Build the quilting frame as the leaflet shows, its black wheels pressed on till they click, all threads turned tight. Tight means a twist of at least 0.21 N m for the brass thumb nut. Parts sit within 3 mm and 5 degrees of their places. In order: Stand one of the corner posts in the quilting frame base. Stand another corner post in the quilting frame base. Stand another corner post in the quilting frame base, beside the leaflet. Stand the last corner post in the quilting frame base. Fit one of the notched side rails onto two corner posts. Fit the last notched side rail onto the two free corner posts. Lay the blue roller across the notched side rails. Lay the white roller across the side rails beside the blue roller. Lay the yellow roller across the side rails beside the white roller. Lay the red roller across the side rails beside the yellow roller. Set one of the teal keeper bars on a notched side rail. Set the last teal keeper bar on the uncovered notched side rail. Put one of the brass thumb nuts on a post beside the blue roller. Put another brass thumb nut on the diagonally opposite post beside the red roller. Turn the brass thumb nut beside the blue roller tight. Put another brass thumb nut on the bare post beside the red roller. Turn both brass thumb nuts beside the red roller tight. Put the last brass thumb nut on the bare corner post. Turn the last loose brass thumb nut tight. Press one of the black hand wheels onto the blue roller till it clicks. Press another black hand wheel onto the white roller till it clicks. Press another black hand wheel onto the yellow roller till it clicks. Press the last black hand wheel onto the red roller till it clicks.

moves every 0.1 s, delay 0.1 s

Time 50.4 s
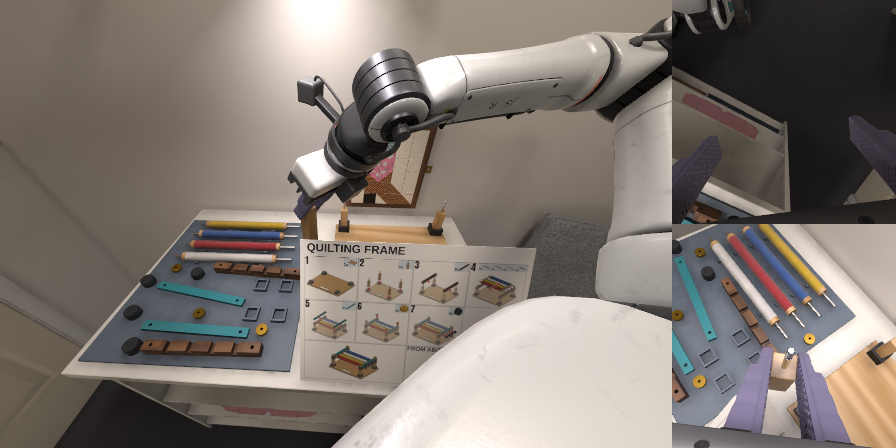C540 R487567340456581539567500574023e591513320 L390591230500600500417500444128e383534156 E466540

R524507513500481499500
R524507512500481499500
R525507511500481499500
R525507511501480500500
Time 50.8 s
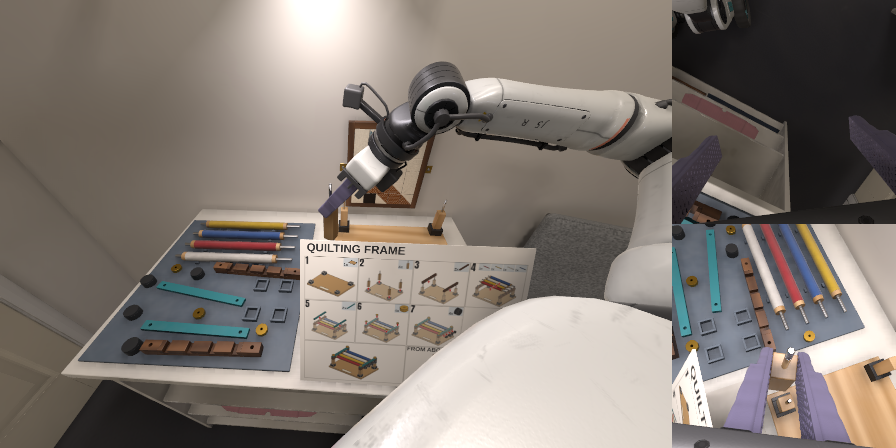C540 R498571346447581525543500590023e606528313 L390591230500600500417500444128e383534156 E466540

R524506510501482500500
R515504505500489499500
R504501501500496499500
hold
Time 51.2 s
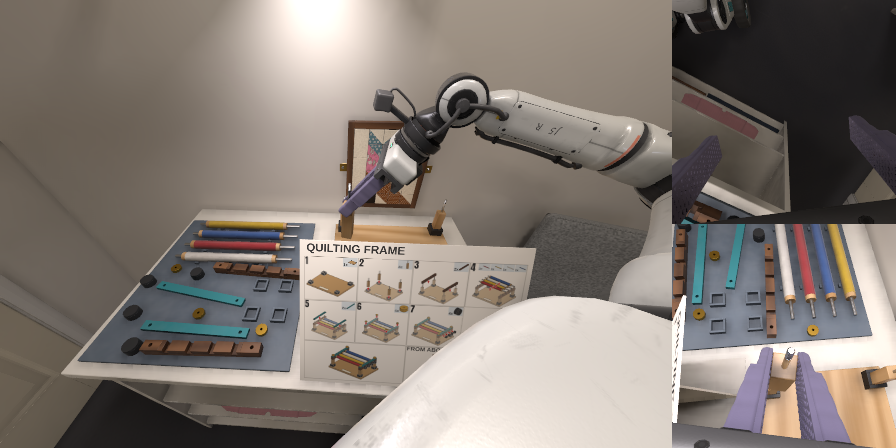C540 R504572348443581515527500596023e610534309 L390591230500600500417500444128e383534156 E466540

R500500500501500500500
hold
R500499500
hold
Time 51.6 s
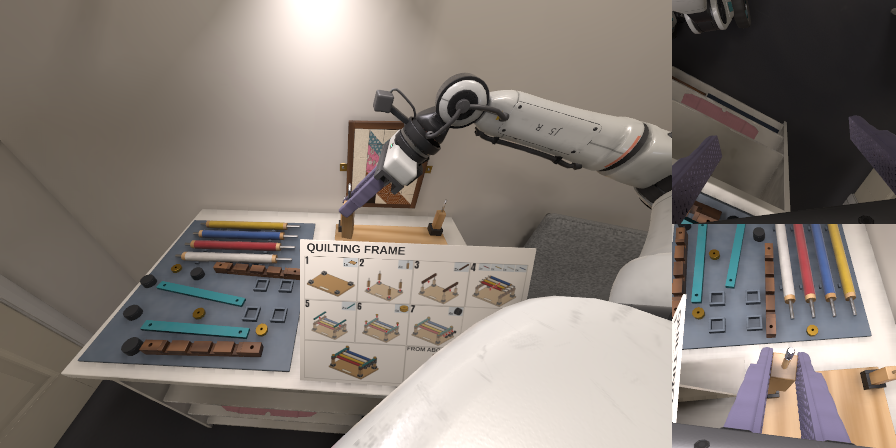C540 R504572348443581516527500596023e610534309 L390591230500600500417500444128e383534156 E466540

hold
R511503504500491500500
R523507508500483500500
R529508508499481500500
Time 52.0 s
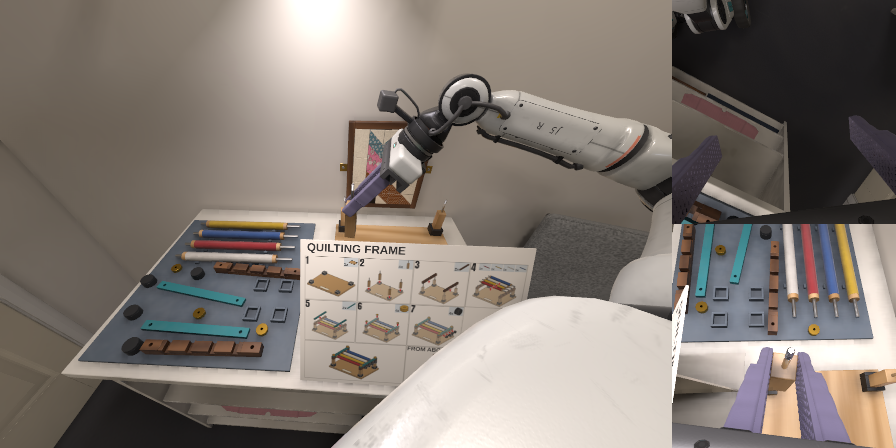C540 R509574350442581509514500599023e612536308 L390591230500600500417500444128e383534156 E466540

R528508507500481500500
R528508506500481500500
R528508505500481499500
R529508504501481499500
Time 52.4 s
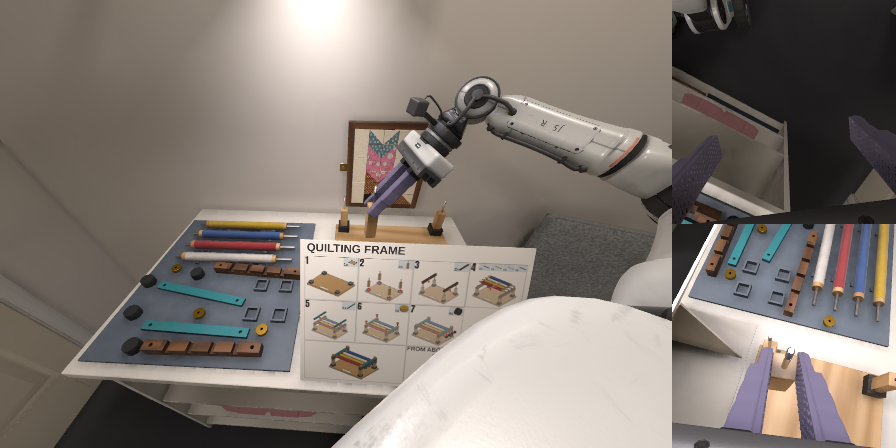C540 R521577352441580492486500599023e613538306 L390591230500600500417500444128e383534156 E466540

R530508503501481499500
R530508502500481500500
R530509501500480499500
R531509499501481499500
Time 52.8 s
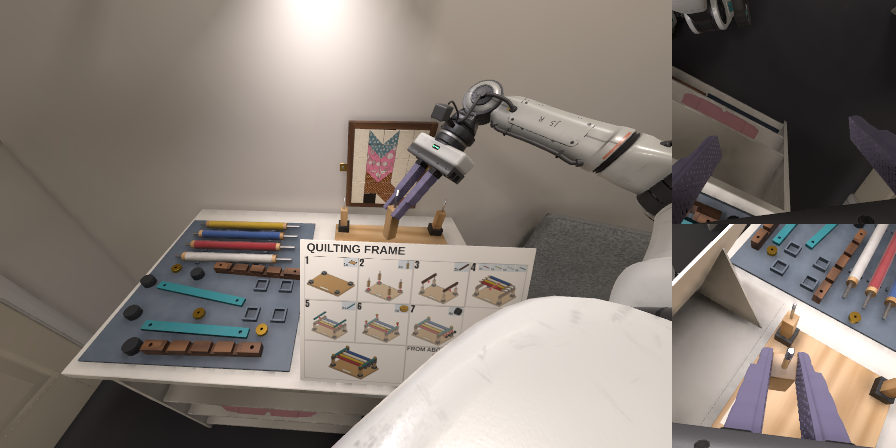C540 R534581353446581475458500591023e612537308 L390591230500600500417500444128e383534156 E466540

R531508498501481500500
R532509496500481500500
R531509495500481499500
R531509493500481499500
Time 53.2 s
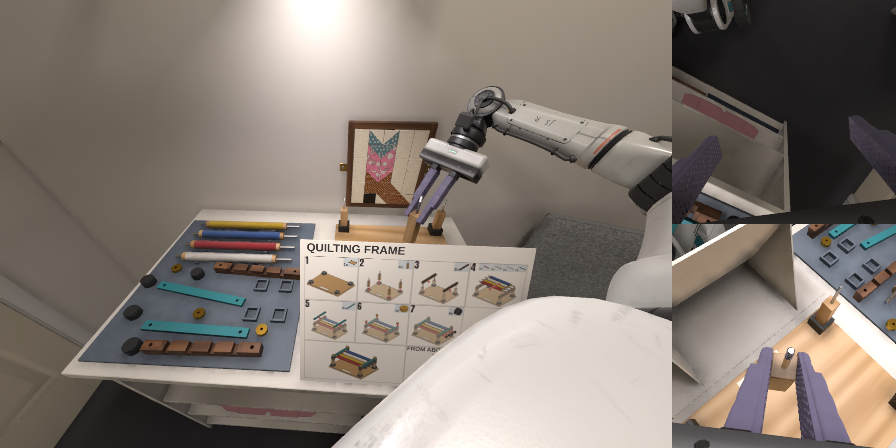C540 R548584352455581462435500576023e610536310 L390591230500600500417500444128e383534156 E466540

R531508491500480499500
R531509489500480499500
R531509489500481500500
R531510488500481500500
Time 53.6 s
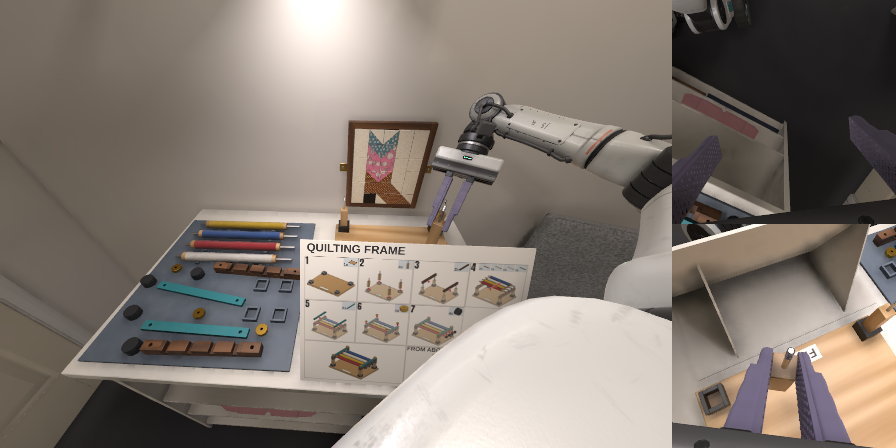C540 R562588347468581450415500553023e609536310 L390591230500600500417500444128e383534156 E466540

R530511488500481500500
R529513489500481499500
R528515489500481499500e502499497 Le501500500
R528520489500481500500
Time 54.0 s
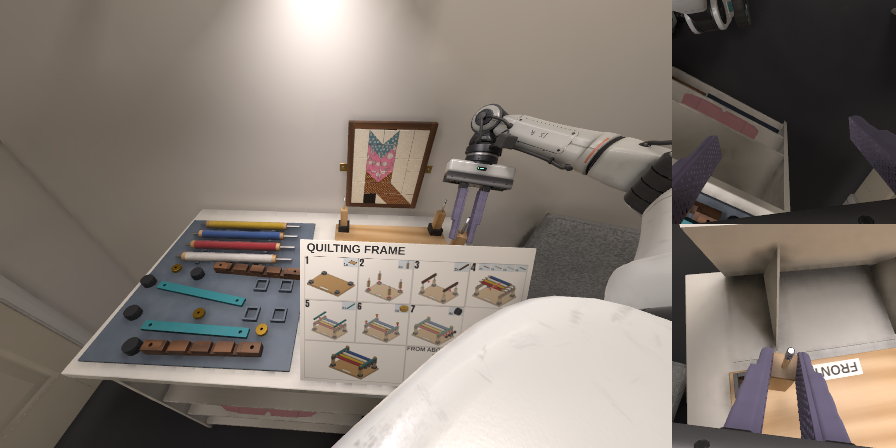C540 R575594342484581443404500527023e610537309 L390591230500600500417500444128e383534156 E466540

R526525490501482500500
R520527493500487500500
R511525497500492500500
R504516499500496500500
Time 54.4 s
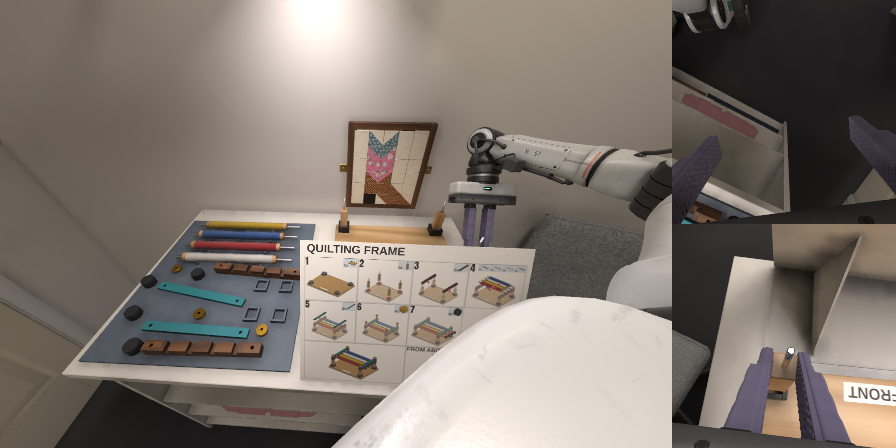C540 R583605339495581441400500507023e611538309 L390591230500600500417500444128e383534156 E466540

R501506500
hold
R500499500501500500500
hold
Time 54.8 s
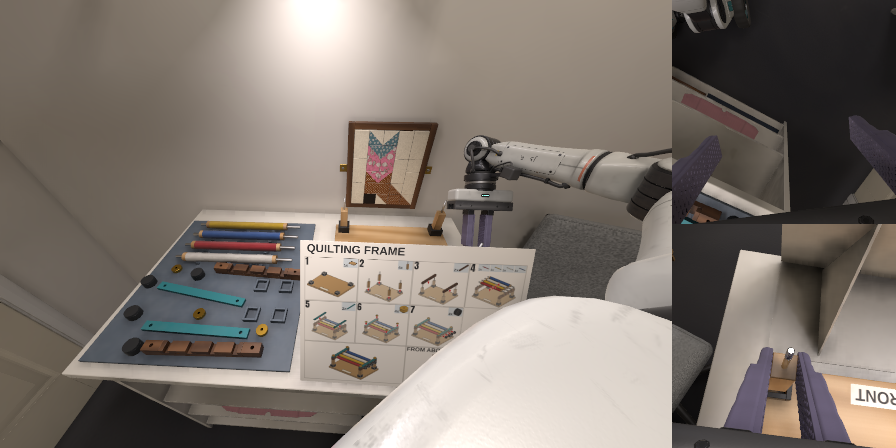C540 R583607339496581442400500506023e611539309 L390591230500600500417500444128e383534156 E466540

hold
R499506500
R499512500
R499513500
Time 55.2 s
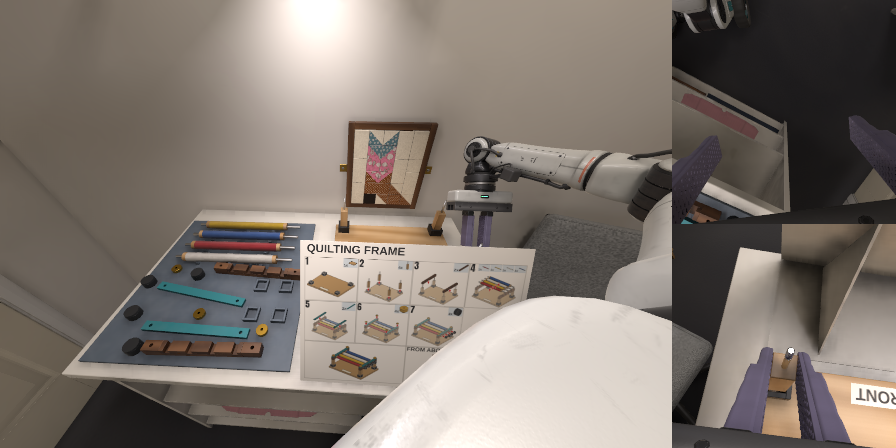C540 R583609339496581442400500506023e610539309 L390591230500600500417500444128e383534156 E466540

R500512500
R500508500
hold
hold
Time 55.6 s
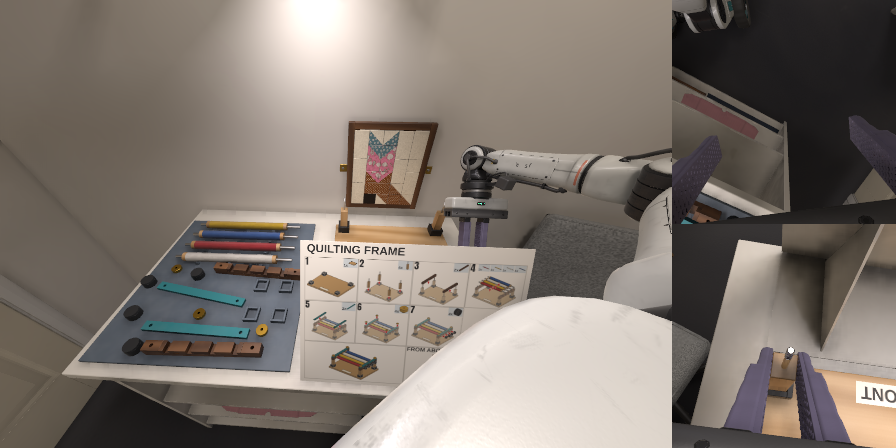C540 R583613339496581442400500506023e610539310 L390591230500600500417500444128e383534156 E466540

hold
R500505500
R500511500500500500515e497503503
R500508500e498503502
R500503500e499501501
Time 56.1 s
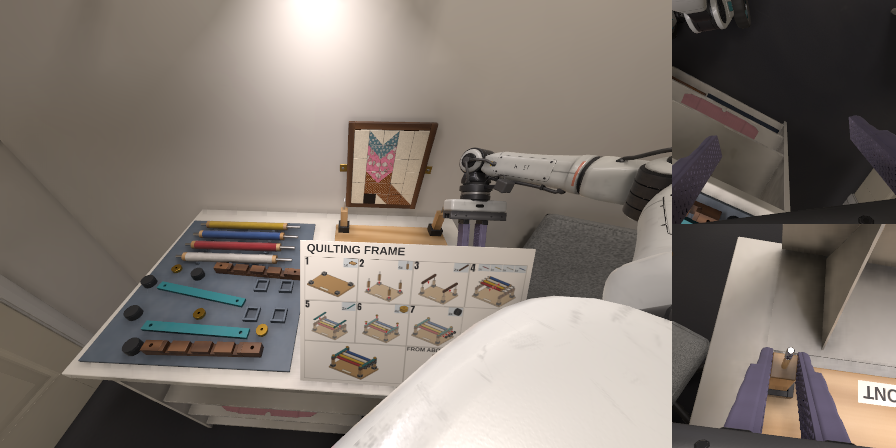C540 R583615339496581442400500506023e609539310 L390591230500600500417500444128e383534156 E466540

R500500500e500500501
Re500500500
hold
R500497500
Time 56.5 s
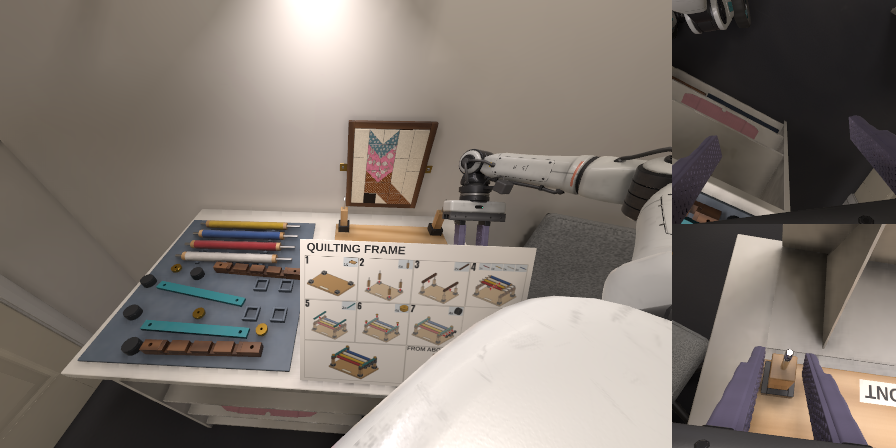C540 R583615339496581442400500506038e609539310 L390590230500600500417500444128e383534156 E466540

R499483500
R499470500500501499500
R498473501500502499500
R497482501500502499500
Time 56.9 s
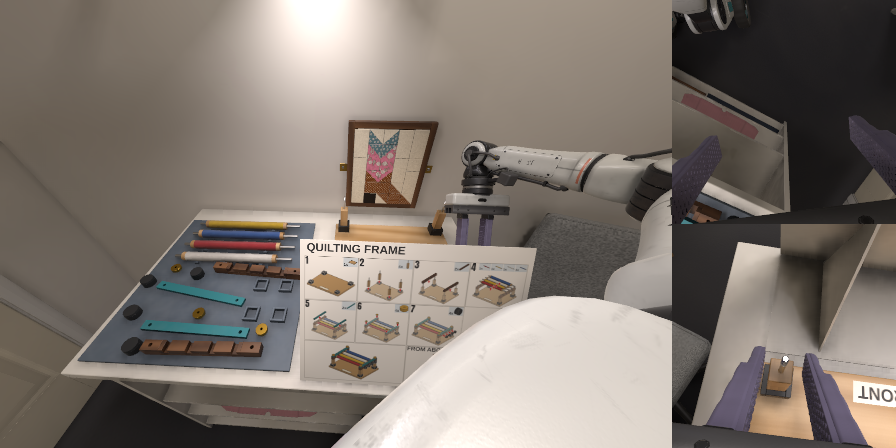C540 R583607339496582442400500507038e611539309 L390591230500600500417500444128e383534156 E466540

R496487501
R496488502500502500500
R495488502500502499500
R496488501501502499500e499496501
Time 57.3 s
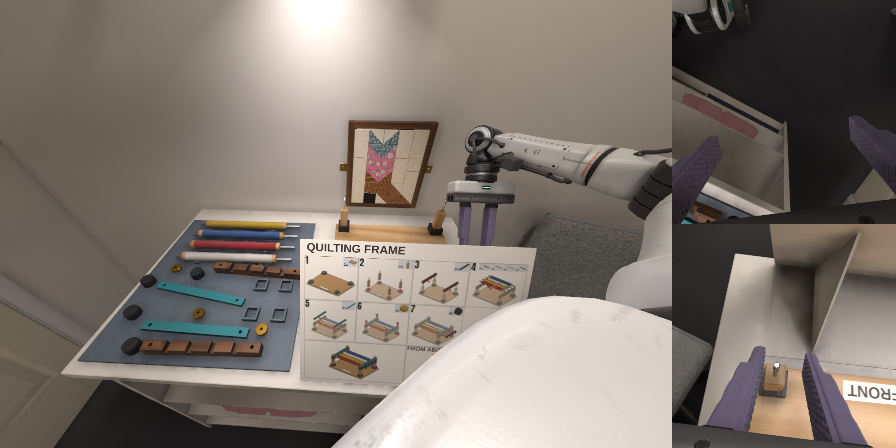C540 R581601340495582443401501510038e611538309 L390591230500600500417500444128e383534156 E466540

R496488501
R496488502500502500500
R486483506501506498500
R470475511503511496500e491482508 Le501500500
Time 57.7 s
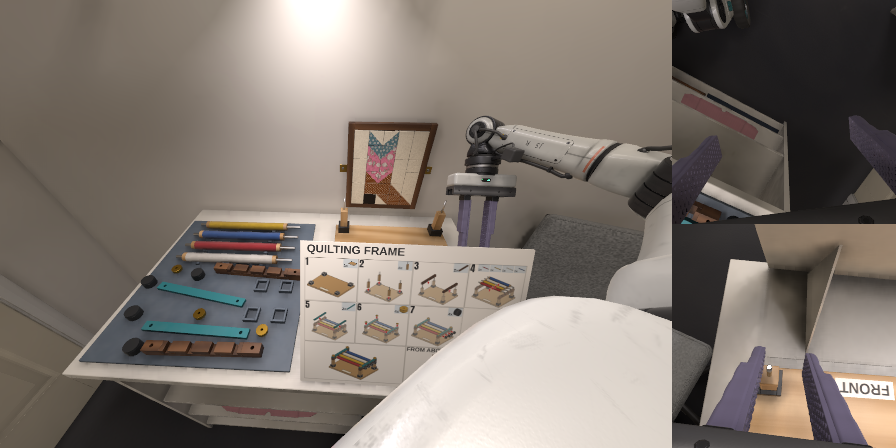C540 R579596341494582443401502513038e610536309 L390591230500600500417500444128e383535156 E466540

R456476515505515495500e486480513
R450486518505517494500e482486516
R449497519505518494500e480490517
R448505520505518495500e478491518
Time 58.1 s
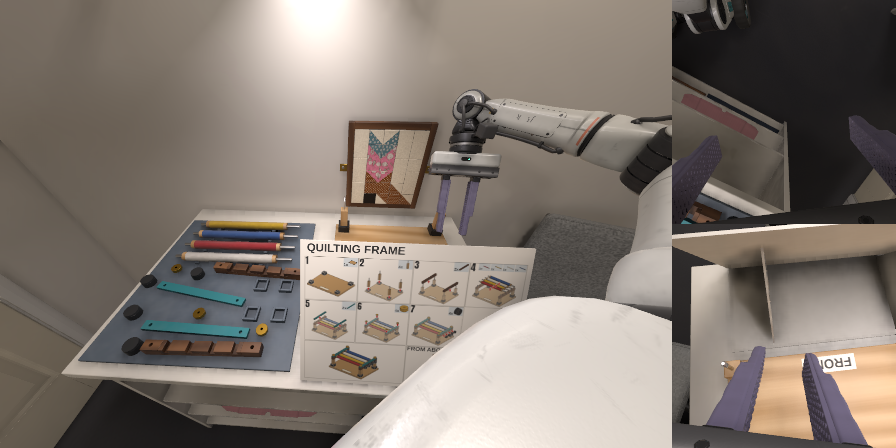C540 R560587348490587451407509535038e603529316 L390591230500600500417500444128e383535156 E466540

R448509519505518495500e477489516
R448512517505518495500
R447513515506518495500
R446513512506518495500e475498515
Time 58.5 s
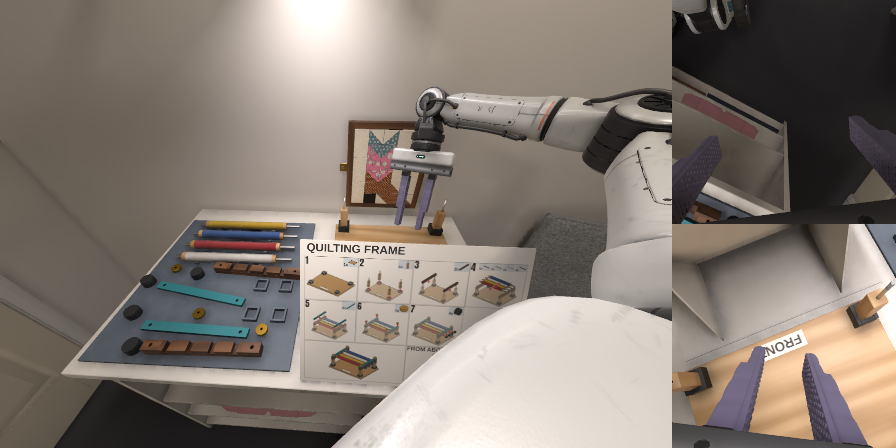C540 R538591355486591461421513559038e591524323 L390591230500600500417500444128e383534156 E466540

R447513509506518495500
R447514506506518495500
R447514504506518495500
R447513502506517495500
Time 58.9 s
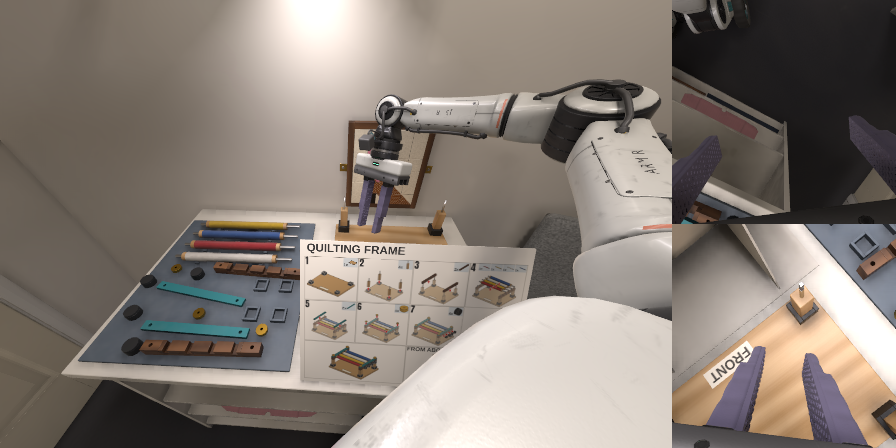C540 R514597359486595473441514579038e579522329 L390591230500600500417500444128e383534156 E466540

R447513500505517495500
R448513498505518495500e457491508
R448513496506518494500
R448512495506518494500
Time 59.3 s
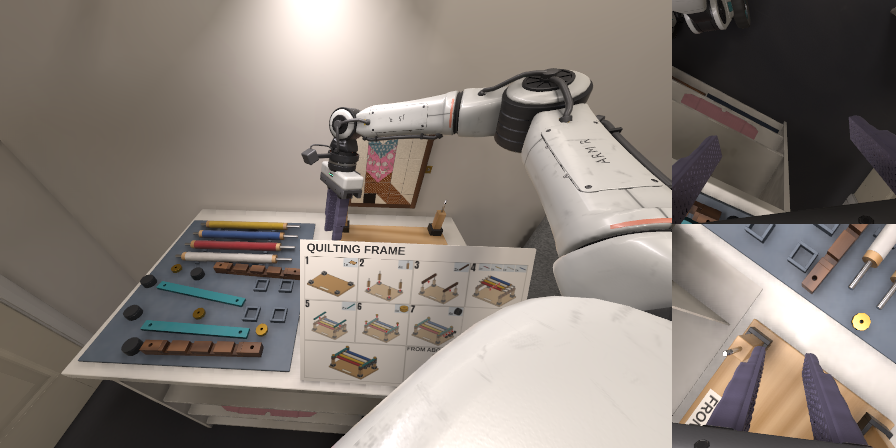C540 R491603358489598483465512593038e559519333 L390591230500600500417500444128e383534156 E466540

R449512494506518495500
R450512493506518495500
R450514492505518495500
R451518492505517495500
